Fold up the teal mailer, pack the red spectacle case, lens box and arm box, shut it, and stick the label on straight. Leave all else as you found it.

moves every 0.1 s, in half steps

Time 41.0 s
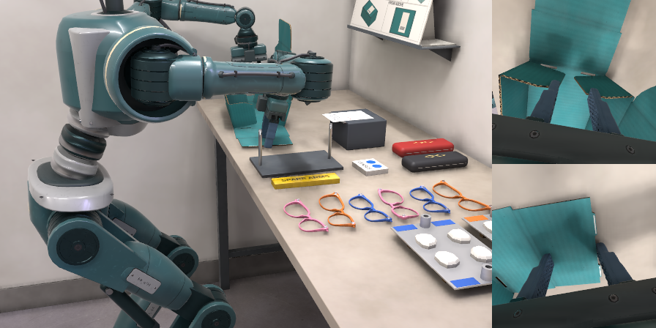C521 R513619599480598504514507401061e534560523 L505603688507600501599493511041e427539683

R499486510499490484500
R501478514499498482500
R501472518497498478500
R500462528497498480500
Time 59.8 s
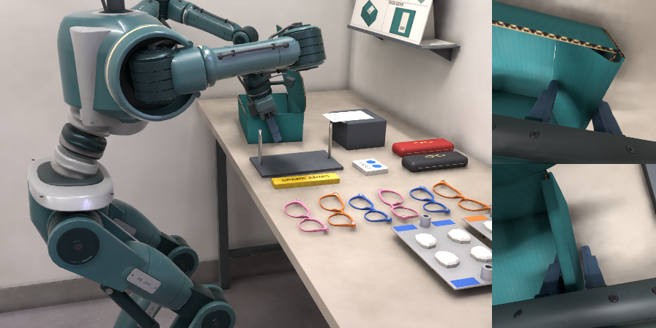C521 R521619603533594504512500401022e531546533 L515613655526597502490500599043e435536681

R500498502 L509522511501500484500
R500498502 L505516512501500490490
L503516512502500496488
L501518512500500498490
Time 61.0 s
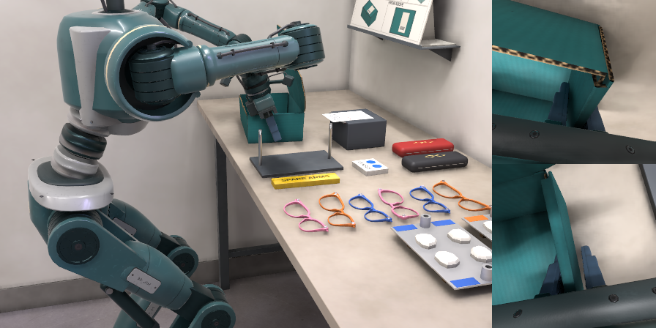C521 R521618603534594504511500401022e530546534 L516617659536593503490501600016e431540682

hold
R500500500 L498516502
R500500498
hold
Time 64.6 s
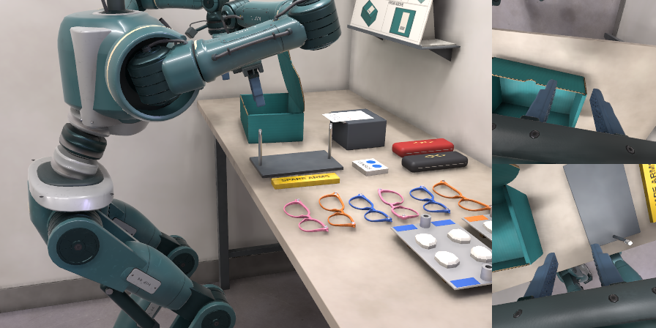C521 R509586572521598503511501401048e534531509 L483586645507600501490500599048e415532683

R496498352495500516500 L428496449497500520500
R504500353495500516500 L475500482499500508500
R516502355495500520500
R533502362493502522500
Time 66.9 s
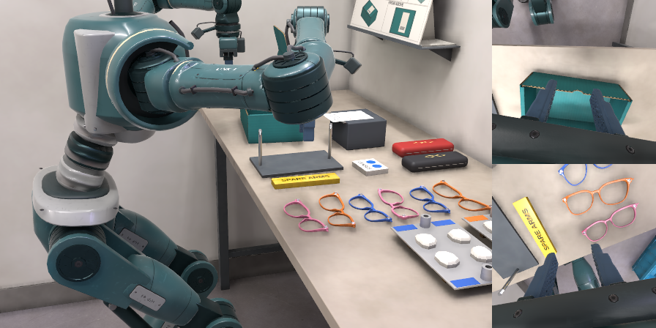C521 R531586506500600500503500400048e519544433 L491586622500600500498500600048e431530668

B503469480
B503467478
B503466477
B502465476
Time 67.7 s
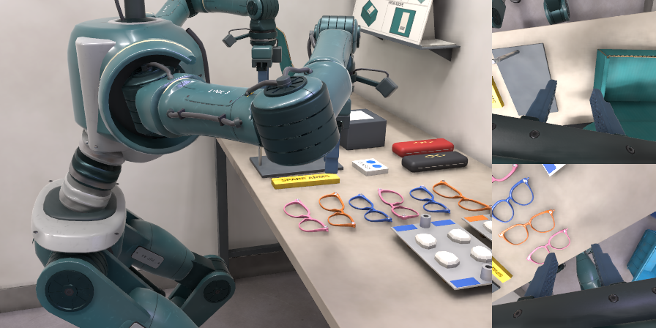C521 R537586463500600500489500401048e515544393 L514586584500600500512500599048e462530638

B503462474
B503462474
B503462475
B503463476
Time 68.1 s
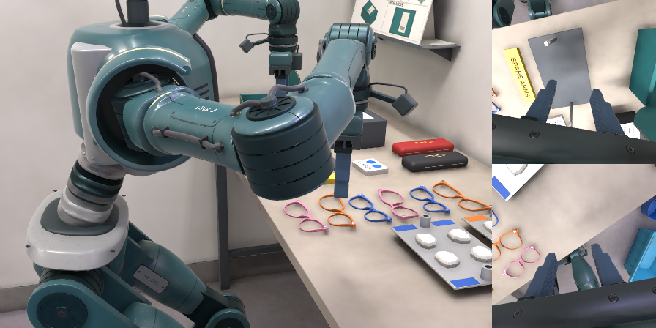C521 R538586440500600500481500402048e510544371 L524586561500600500520500598048e476530620

B503463476
B503465476
B503466477
B502468478
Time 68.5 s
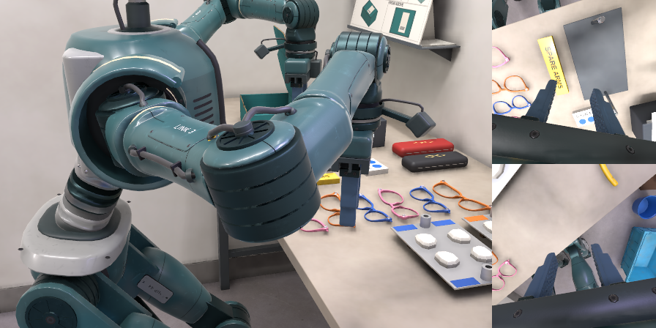C521 R537586418500600500474500403048e504544352 L532586540500600500527500596048e488530602

B502470480
B502472482
L500500502 B502474483
B502477484
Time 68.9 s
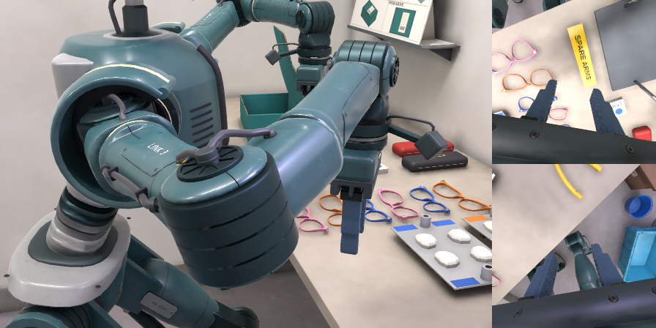C521 R534586400500600500468500405048e497544336 L537586522500600500533500595048e497530587

B502480486
B502483488
B502485490
B501488493
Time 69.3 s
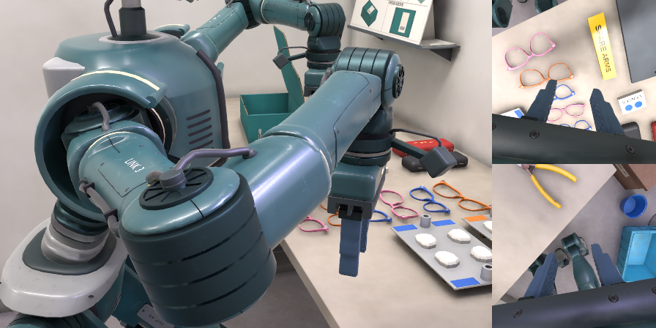C521 R533586389500600500465500406048e493544326 L540586511500600500536500593048e502530577

B501491495
B500495496
hold
hold
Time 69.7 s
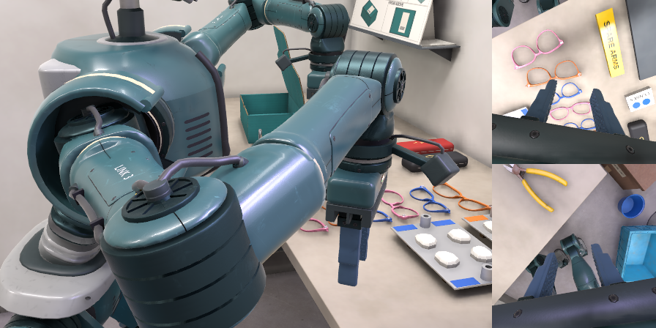C521 R532586385500600500463500407048e492544323 L540586507500600500537500593048e504530574

hold
hold
hold
L539502544500488496538
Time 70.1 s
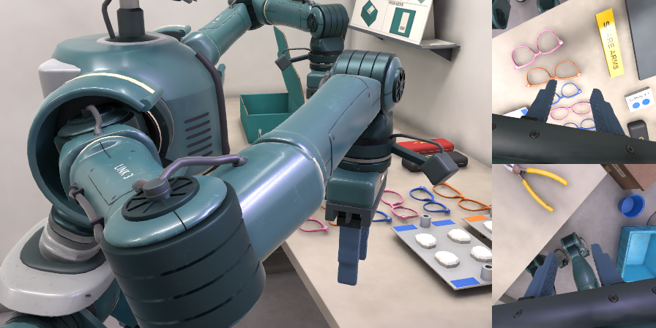C521 R532586385500600500463500407048e492544323 L541586509501600500537500593048e504530574

L580502587499478492500
L593504604499474492500
L591504602499472492500
L591504600499472490500e494510504
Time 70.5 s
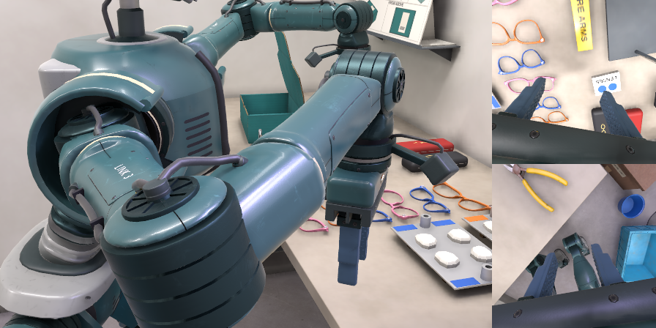C521 R532586385500600500463500407048e492544323 L561587531507600500517499599082e499536578

L593506600499474490500e502502500
L595508602499474490500e512502495
L593514600501474490500e525500488
L595518600501474490500e531498484
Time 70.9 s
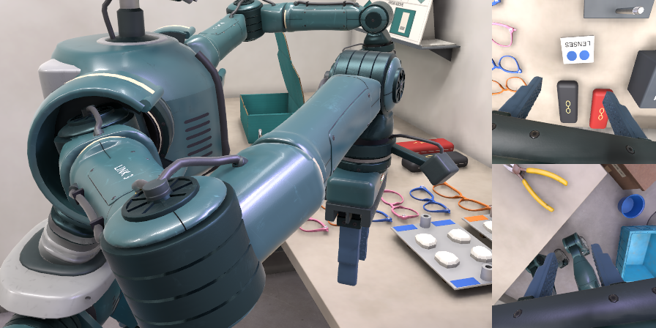C521 R532586385500600500463500407048e492544323 L581589553513599501497499600086e502537577

L595522598499474490500e545500477
L592534594499474490500e554506470
L588550586501478492500e562514462
L572580563502484494500e562528462
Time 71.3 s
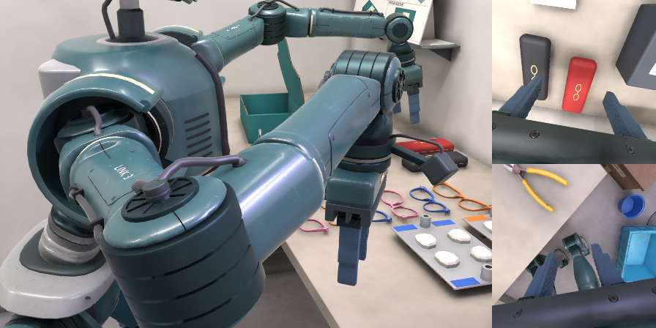C521 R532586385500600500463500407048e492544323 L600598573518598504479500598086e513538570

L553598539500490494500
L529566518
L510522505
hold
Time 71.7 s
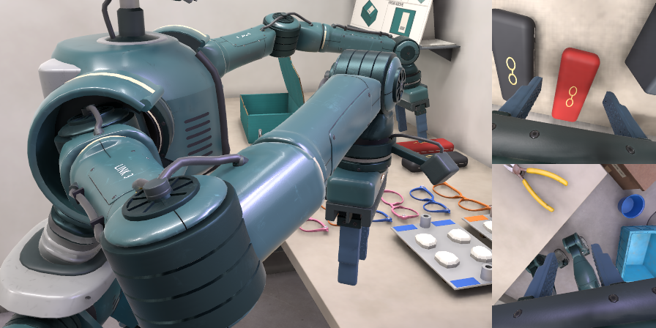C521 R532586385500600500463500407048e492544323 L605609577520598504477501597086e521544566

hold
L506522502502500500484
L510542503
L510550503
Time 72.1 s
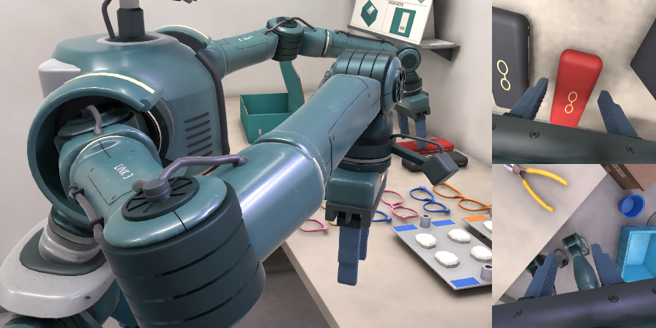C521 R532586385500600500463500407048e492544323 L607615577520598505477500597070e522546565

L510546505498500500488
L506530504
L502512500500500500489
hold
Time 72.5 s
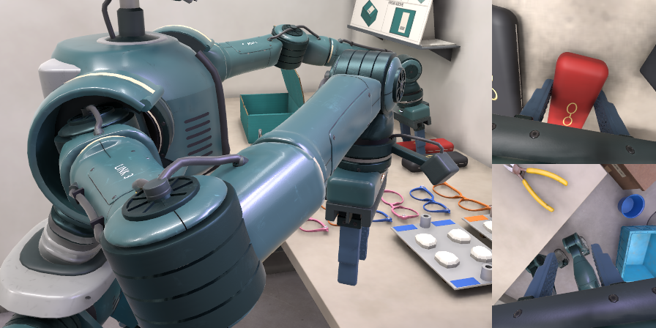C521 R532586385500600500463500407048e492544323 L608621578520598505477500597056e525550562

L500500502
hold
L500498500500500500492
L500490500
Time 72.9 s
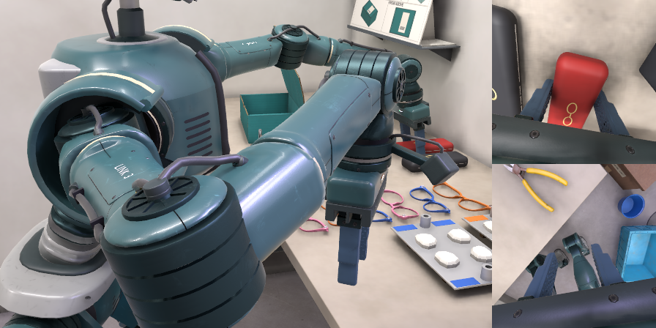C521 R532586385500600500463500407048e492544323 L608620578520598505477500597056e525550562

L498474500
L488428497
L476384494e462440527
L467366490e458434525
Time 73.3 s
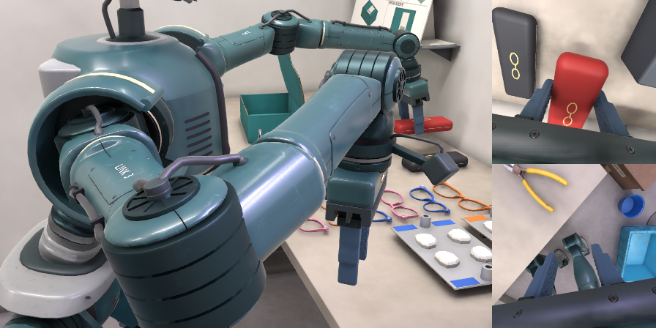C521 R532586385500600500463500407048e492544323 L604602577520598505477500597056e520543566

L461378483
L443424452500500504500
L422472419501500508500
L411492404499502510500
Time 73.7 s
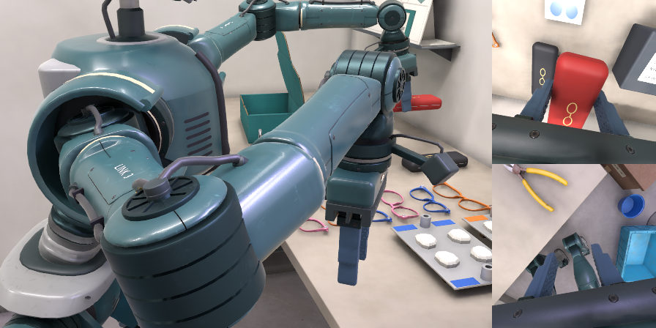C521 R532586385500600500463500407048e492544323 L590589564517598505477499597056e508536573

L407496398497502510500e454498525
L405496398497500510500
L405496396497500510500
L405496396497500510500
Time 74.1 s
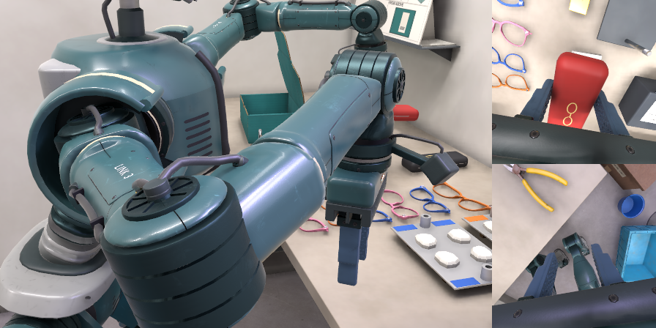C521 R532586385500600500463500407048e492544323 L570587541511599502477500597056e500536578

L407496398499500510500
L407496396499500510500e502480494
L407496396497500510500
L405496396497500512500
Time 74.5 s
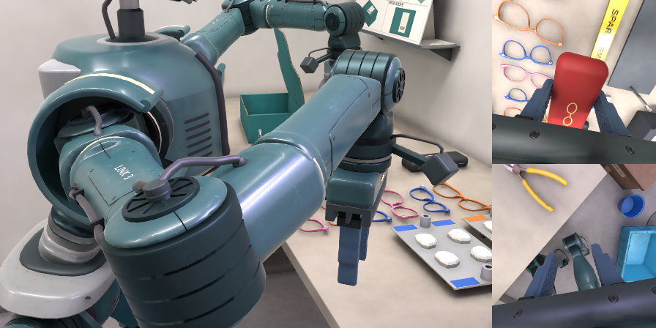C521 R532586385500600500463500407048e492544323 L550586519504600501477500597056e500533577

L409496402497500512500
L442498438
L476500476
hold
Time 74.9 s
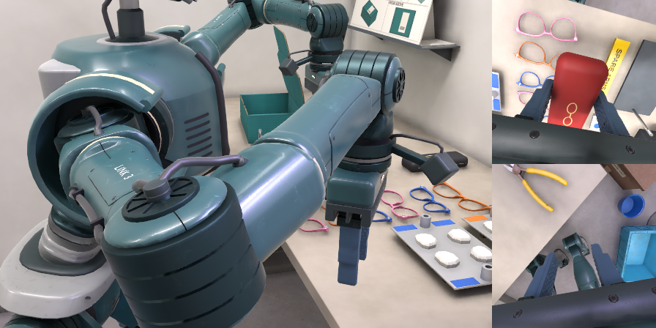C521 R532586385500600500463500407048e492544323 L540586508500600500477500597056e504529574

hold
hold
B500502502
B500505505
B500509510
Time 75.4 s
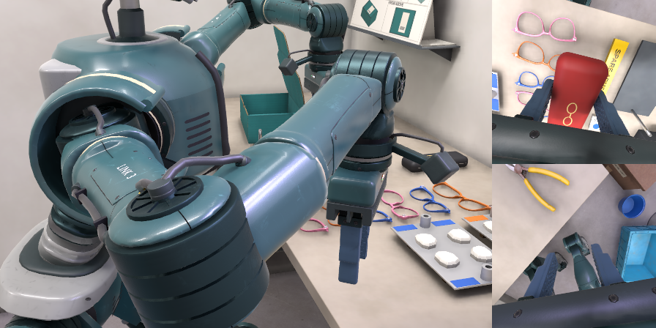C521 R532586387500600500464500407048e493544325 L540586509500600500476500597056e503529575

B499512514
B499516518
B499519521
B499522526
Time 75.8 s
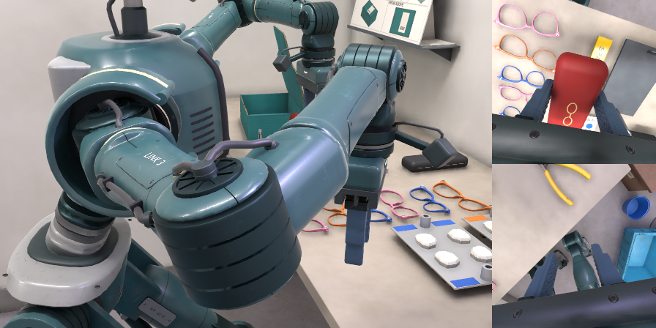C521 R536586398500600500469500405048e499544334 L537586520500600500471500596056e496529584

B499524529
B499527532
B498530534
B498532536
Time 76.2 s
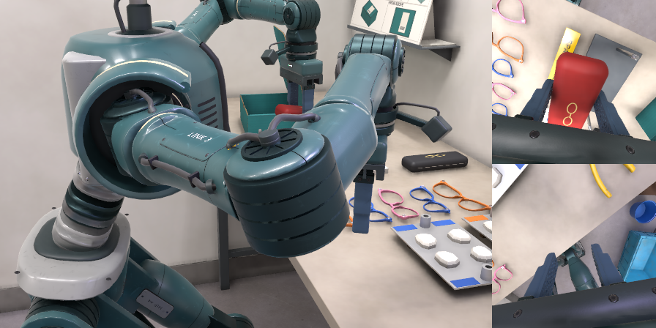C521 R541586418500600500478500402048e511544351 L530586540500600500462500592056e483529599

B498534539
B498536541
B497537542
B497537543
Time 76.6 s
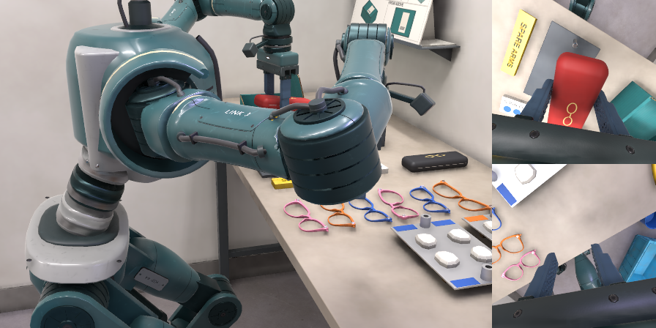C521 R544586445500600500491500400048e522544374 L518586565500600500451500587056e464529618

B497538544
B498538543
B498537543
B497536542
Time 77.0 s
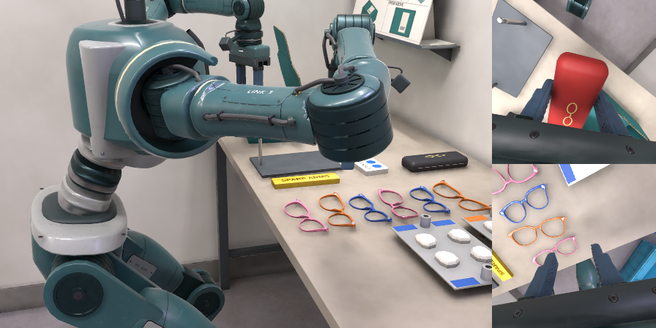C521 R543586474500600500504500400048e532544401 L501586589500600500439500580056e441529635

B497536542
B498535540
B498533538
B498531536
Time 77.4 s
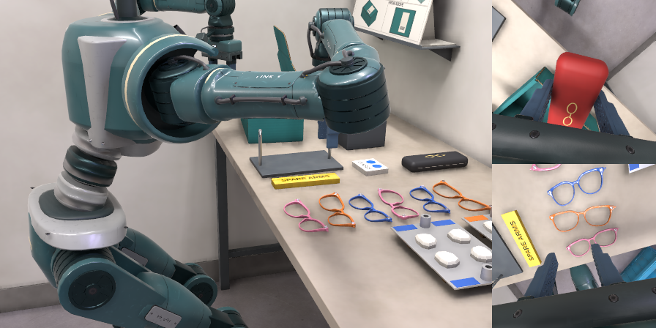C521 R539586501500600500517500401048e537544427 L483586610500600500430500571056e418529648

B498529533
B499527530
B499524528
B499521525
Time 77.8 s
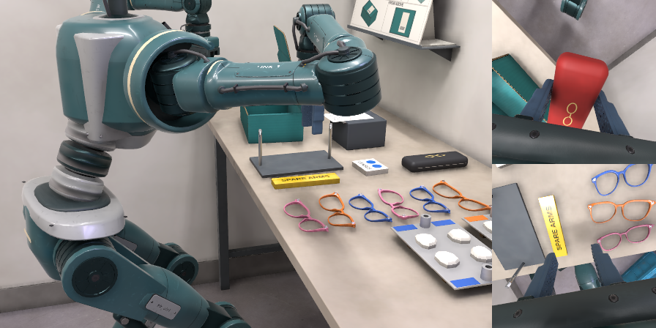C521 R534586521500600500526500403048e539544448 L468586624500600500423500564056e399529655

B499517520
B499514516
B500511512
B500507508
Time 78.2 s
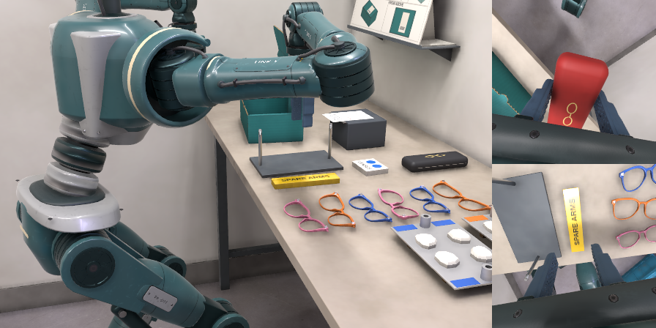C521 R530586532500600500531500405048e539544459 L459586631500600500420500560056e389529659

B500504504
hold
hold
L504500500500504500500
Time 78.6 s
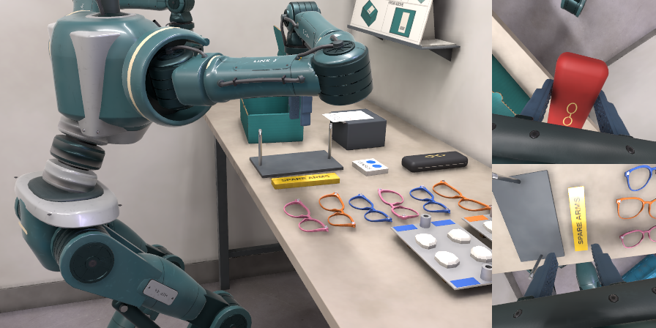C521 R530586533500600500532500405048e539544460 L458586632500600500420500560056e387529659

L518500501500530500500
L534500504500556500500
L542502503500568500500
L542502503500570500500
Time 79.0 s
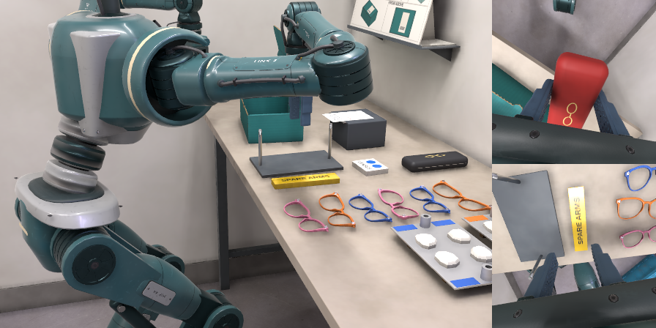C521 R530586533500600500532500405048e539544460 L464586633500600500446500584056e394528660

L542502503500570498500e538490499
L542502503500570496500
L542500503500570496500
L542502503498570496500
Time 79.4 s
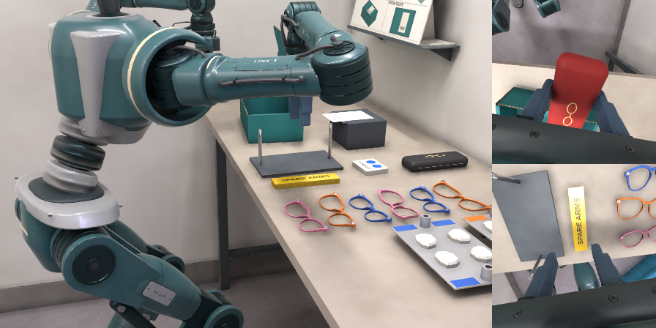C521 R530586533500600500532500405048e539544460 L473587634501600499496501600056e402528660

L542502505498570496500
L542502505498570494500e532504500
L542502503496570494500e530504500
L542502503496568494500e530510500
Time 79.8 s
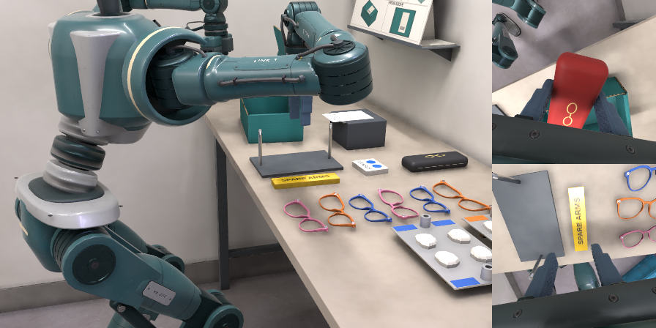C521 R530586533500600500532500405048e539544460 L483587635503600495548503588056e410529661

L542500503493568492500e530514500
L542500503491568491500e530514500
L546504505491568491500e536518500
L552506505491570491500e546516495
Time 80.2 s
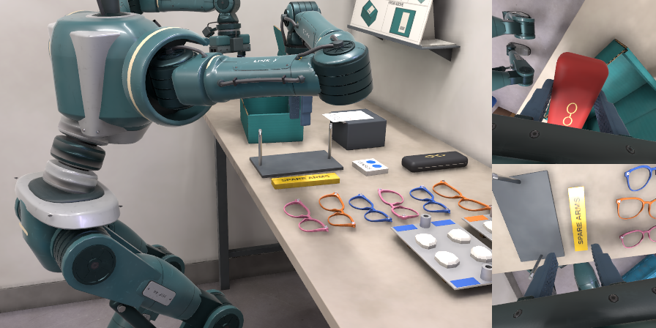C521 R530586533500600500532500405048e539544460 L492588636504599487585503552056e417533661

L565510506491570491500
L573518507491564491500
L575552507494540494500
L569590505498516498500
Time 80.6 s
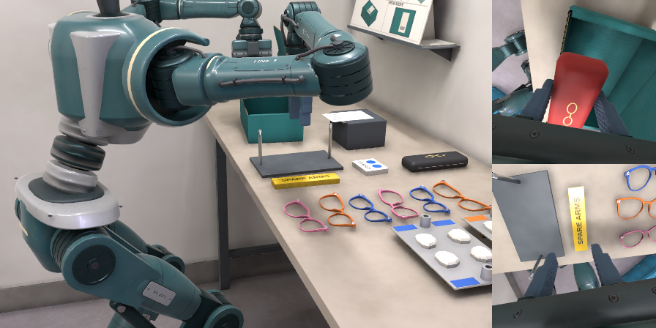C521 R530586533500600500532500405048e539544460 L508594637502598479599501511056e432539658

L544616503e545550487
L520622501e524554494
L504588502e508540499
L500544502500498498513e498518502
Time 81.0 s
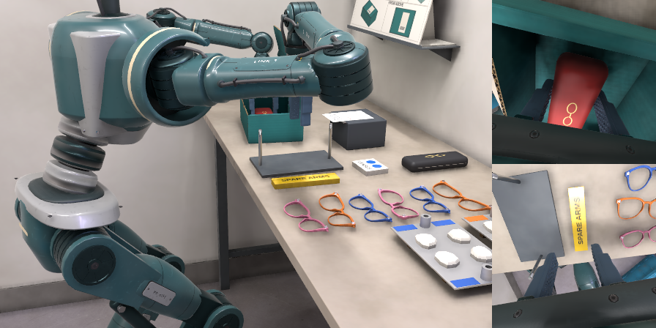C521 R530586533500600500532500405048e539545460 L514616637501598479600501509056e439550656

L500514500
hold
hold
hold
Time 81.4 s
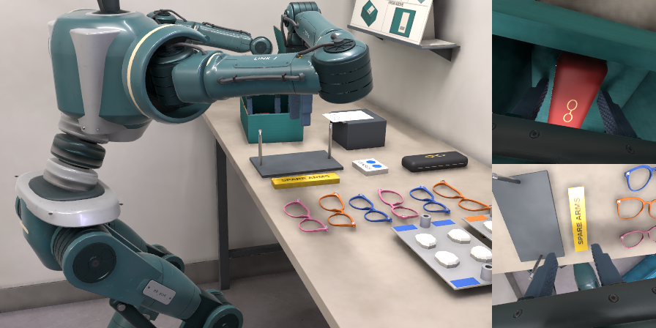C521 R530586533500600500532500405048e539544460 L514619638502598479600500509069e439550656

hold
hold
R558504522500500500540 L500442500
R613510545500502500540 L494386500
R632518549500502500540 L472378500504500502500e468438508
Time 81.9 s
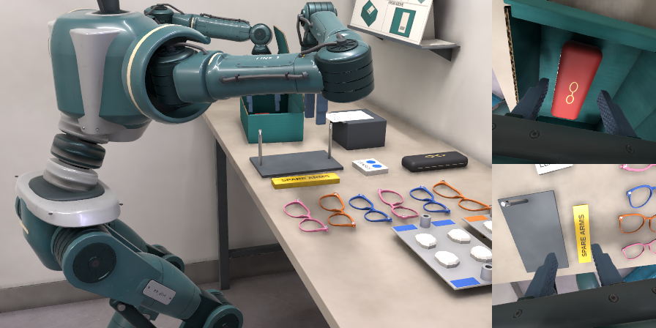C521 R542587538500600500531500405048e541544464 L513607638503598479600499509069e437545656

R630526549500502500540 L446396508508500501500e453442513
R621544546500500498540 L433422541512500501500e435458518
R607570541500500498540 L427452579514500503500e429474519
R572602527502500498540 L435476607516502503500e437488516
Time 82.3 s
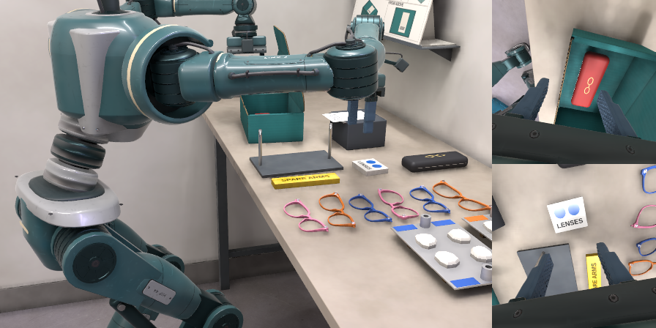C521 R568596548499600499530500405067e546548477 L500589646502599488600500510069e424535660

R537616514502500496533 L450492622516500503500e451498511
R514580505 L458500629514500503500e466504508
R504528502 L466504621512500501500e478504505
L479504574508500501500
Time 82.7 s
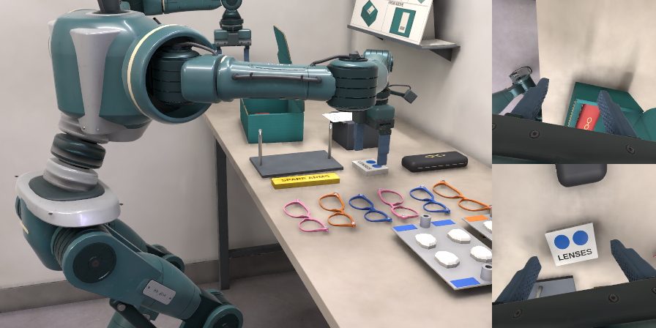C521 R573613550500600500530500405100e546553480 L490588673500600498600500509069e416536662

R500500500500500500500 L494500524
hold
R500500500
R500502500500500500484
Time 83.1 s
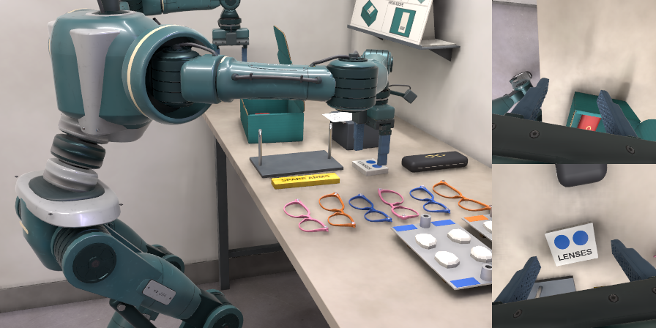C521 R573613550500600500530500405100e546553480 L489588676500600500600500509069e415536662

R502514500
R504526500
R504532500
R502532500500500500489
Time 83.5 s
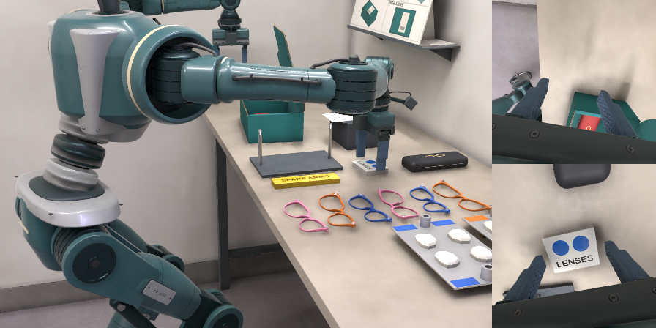C521 R574617550500600500530500405084e547555480 L489588676500600500600500509069e415536662

R502522500
hold
R500502500
R500500500500500500491
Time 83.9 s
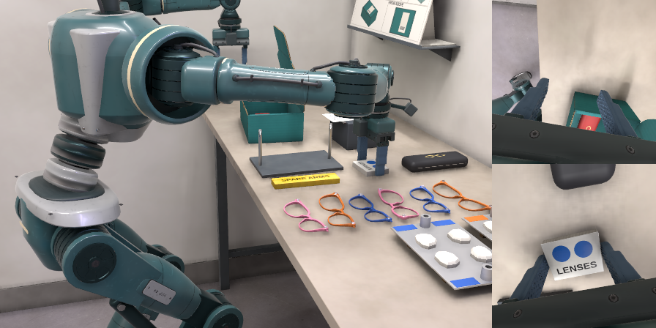C521 R574620550500600500530500405073e547557481 L489588676500600500600500509069e415536662

R500500500
hold
hold
R500498500500500500494
R500490500
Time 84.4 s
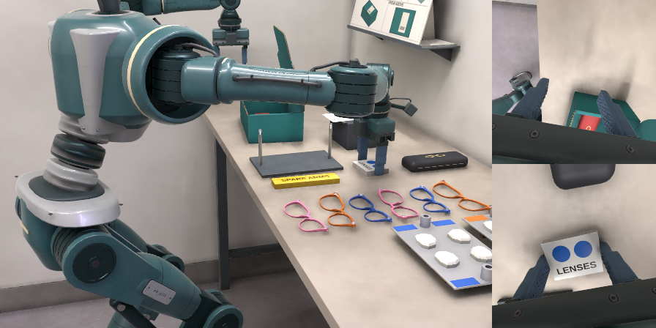C521 R574620550500600500530500405068e547556481 L489588676500600500600500509069e415536662

R500476500
R500450500
R500426500
R500414500
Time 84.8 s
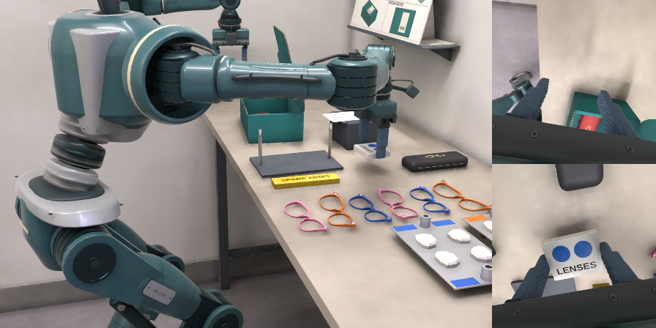C521 R574607550500600500530500405068e547553480 L489588676500600500600500509069e415536662

R500414500
R500414500
R500420500
R500450500
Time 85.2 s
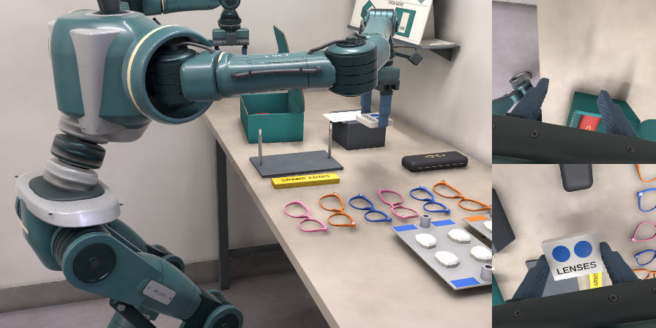C521 R574590550500600500530500405068e546546481 L489588676500600500600500509069e415536662

hold
hold
hold
R440498496500504500500
R379494490500506500500
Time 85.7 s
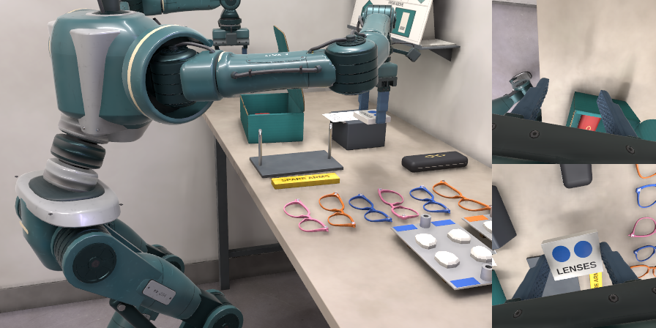C521 R573589550500600500530500405068e546546479 L489588676500600500600500509069e415536662

R359492487500506500500
R357494489500506502500
R360494505500508502500
R361494523500508502500e507478538
